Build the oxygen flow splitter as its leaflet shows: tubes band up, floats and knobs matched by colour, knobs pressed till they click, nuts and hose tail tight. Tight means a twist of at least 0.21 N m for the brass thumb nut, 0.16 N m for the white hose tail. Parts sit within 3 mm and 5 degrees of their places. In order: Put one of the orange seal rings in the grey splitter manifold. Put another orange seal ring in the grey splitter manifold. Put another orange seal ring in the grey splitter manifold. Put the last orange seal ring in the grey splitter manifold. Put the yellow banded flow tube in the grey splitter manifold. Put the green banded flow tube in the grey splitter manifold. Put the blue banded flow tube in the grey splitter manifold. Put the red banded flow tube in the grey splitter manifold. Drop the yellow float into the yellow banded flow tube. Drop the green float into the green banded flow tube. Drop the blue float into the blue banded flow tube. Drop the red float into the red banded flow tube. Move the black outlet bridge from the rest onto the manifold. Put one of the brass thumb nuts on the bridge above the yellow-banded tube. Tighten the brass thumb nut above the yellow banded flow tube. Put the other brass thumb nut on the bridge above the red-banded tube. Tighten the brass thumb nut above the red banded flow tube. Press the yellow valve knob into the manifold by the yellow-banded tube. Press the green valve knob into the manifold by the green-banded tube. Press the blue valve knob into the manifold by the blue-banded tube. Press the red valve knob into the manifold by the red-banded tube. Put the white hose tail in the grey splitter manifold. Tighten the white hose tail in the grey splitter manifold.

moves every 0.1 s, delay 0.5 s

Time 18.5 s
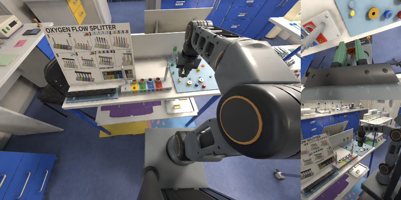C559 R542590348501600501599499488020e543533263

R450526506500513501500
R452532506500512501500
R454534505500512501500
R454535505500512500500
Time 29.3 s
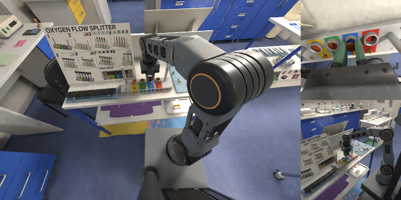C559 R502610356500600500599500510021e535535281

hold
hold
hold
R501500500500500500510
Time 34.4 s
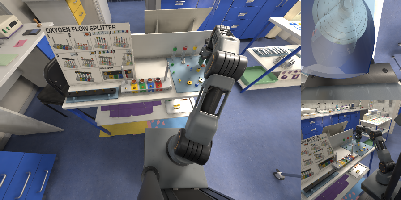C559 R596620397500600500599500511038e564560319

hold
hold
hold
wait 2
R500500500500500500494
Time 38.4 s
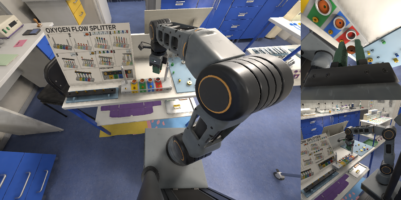C559 R512602357500600500541500591021e538535279

hold
hold
R501504500
R501509500
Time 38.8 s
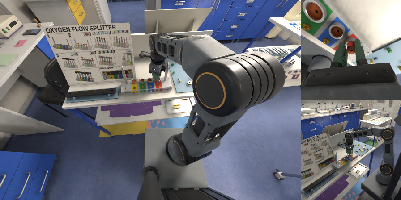C559 R512610357500600500541500591021e537535280

R501509500
R501506500
R500503500
hold
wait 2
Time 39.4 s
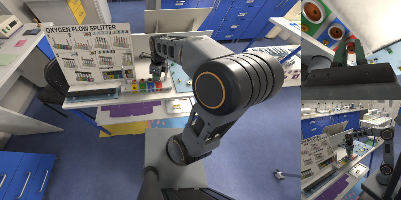C559 R512612357500600500541500591021e537535281

R500500500500499500510
R500500500500499500508
hold
hold
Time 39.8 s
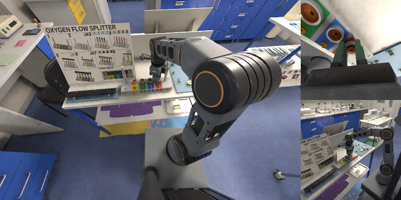C559 R512613357500600500541500591021e537535281

hold
hold
hold
hold
R499492499500502501500
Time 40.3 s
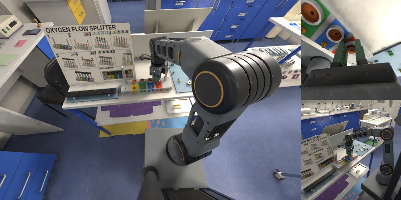C559 R512613357500600500540500592025e537535281

R499482499501504501509
R501469501503507502500
R503459503503511503500
R506452506503514503500
R511451511504515503500
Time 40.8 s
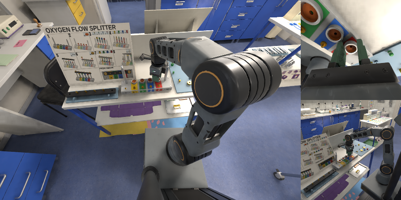C559 R512613357500600500540500592029e537535281

R519456518505515503500
R526463523504515503500
R532473529504515503500
R536483533504514503500
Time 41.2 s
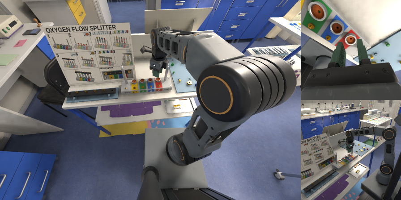C559 R513598358497600504552498586034e539534276

R539492535504514503500
R540498536504514502500
R540504536505514502500
R540508536505514503500
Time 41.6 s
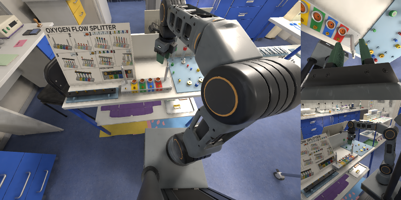C559 R520582365495599510567496574038e540534276

R540511535504513503500
R540513535504513502500
R539514535504513502500
R539514535505514503500
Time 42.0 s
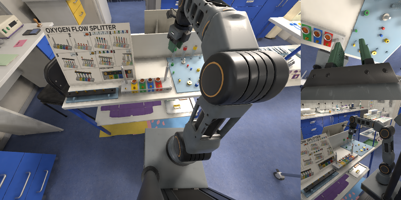C559 R536577379493598517581495558038e542536286

R539514535504513503500
R538514534504513502500
R534515531504512502500
R528515525504510502500
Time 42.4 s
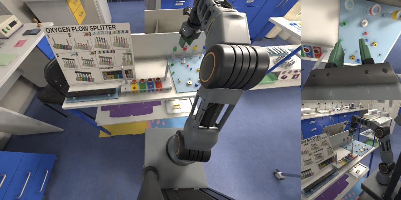C559 R553581393493597524591496541038e546541297

R520513518503507501500
R511511511
R505506505501502500500
hold
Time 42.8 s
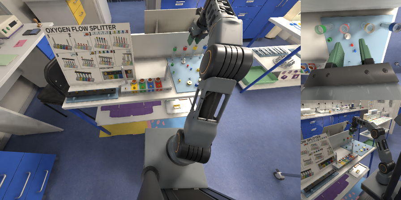C559 R569586407495595530598498522038e553549310

R500500500500500500500
hold
hold
R500506500
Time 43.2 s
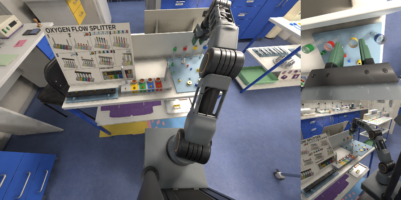C559 R579592415496594534599500512038e557556317

R501513501
R501516502
R501515501
R500513500
R500512500
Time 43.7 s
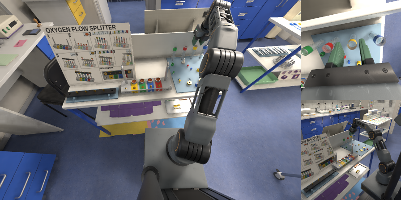C559 R579592416496594535599500511038e557556318

R500511500
R500509500
R500505500
hold
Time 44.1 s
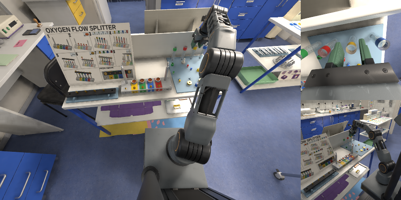C559 R579598416496594535599500511038e557556318

hold
R500500500500500500479
hold
hold
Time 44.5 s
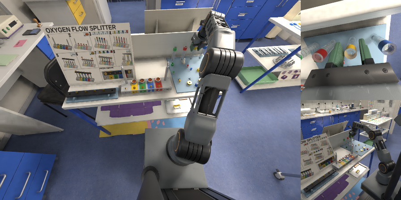C559 R579603416496594535599500511038e557556317

hold
hold
hold
hold
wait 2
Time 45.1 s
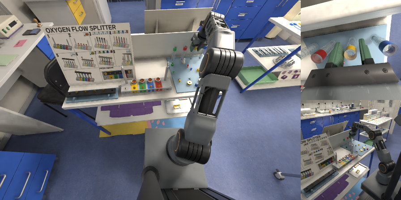C559 R579603416496594535599500511030e557556317

R500500500500500500490
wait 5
R500491500
R500481500
R499472499
R498466498
R492457495
R484452491
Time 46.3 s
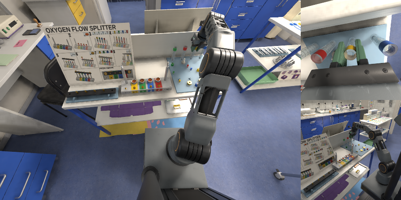C559 R579603416496594535599500511023e557556317

R475453485
R468459480
R461467475
R457474472
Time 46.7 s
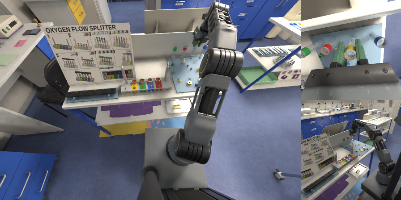C559 R579593416496594535599500511023e557556318

R454481471
R453488470
R452496470
R452502470
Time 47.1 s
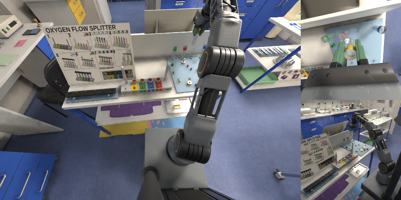C559 R567572409496594535599500511023e551549310

R452508470
R453512470
R454515470
R454517470
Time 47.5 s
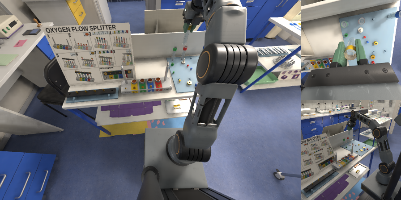C559 R550565398497594535599500511023e545541299

R453517470
R454516471
R454517471
R454517471
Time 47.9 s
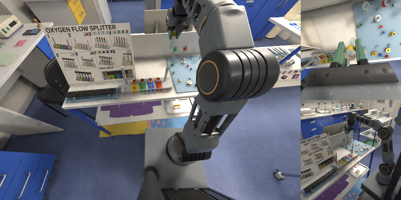C559 R527569384497594535599499511023e540535282

R454517471
R455517471
R459518474
R465517478
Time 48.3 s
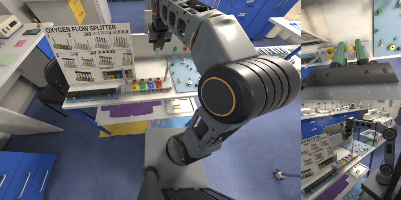C559 R509575373497594535599499511023e539534276

R475515485
R485512491
R494508496
R498502499
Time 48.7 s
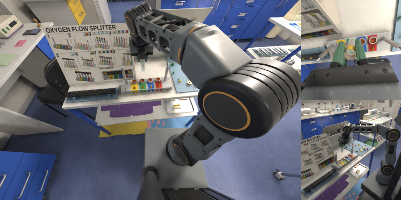C559 R490583361497594535599500511023e538534272

hold
hold
hold
hold
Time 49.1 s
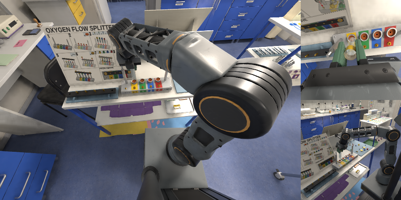C559 R479589354496594535599500511023e536534273

hold
R500500501
hold
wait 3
R500502500
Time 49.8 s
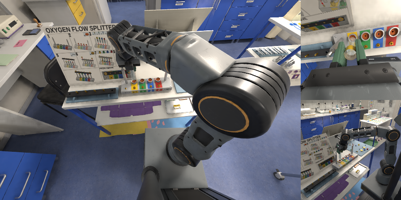C559 R478590354496594535599500511023e535534273

R500504500
R500506501
R501506501
R501506501
R500505500
R500506500
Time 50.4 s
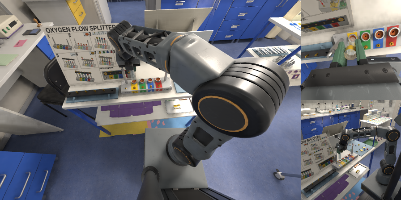C559 R478591354496594535599500511023e535534273

R500506501
R500505501
R500505500
R500505500
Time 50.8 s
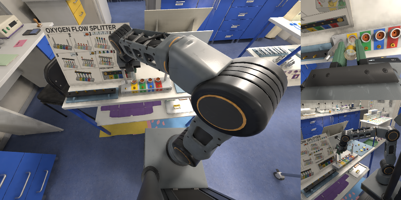C559 R478593354496594535599500511023e535534273

R500506500
hold
hold
hold
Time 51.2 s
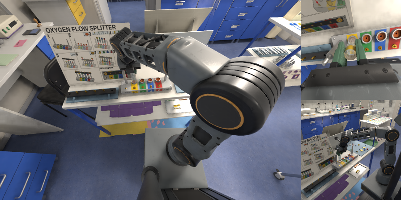C559 R478595354496594535599500511023e535534274

R500501501500500499510
R500501501500500500509
hold
hold
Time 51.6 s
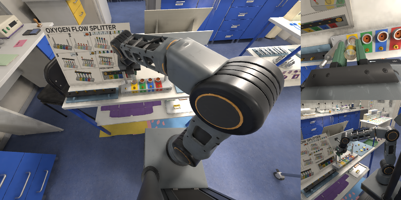C559 R478597354496594535599500511023e534534274

R500500500
hold
hold
hold
R500489500
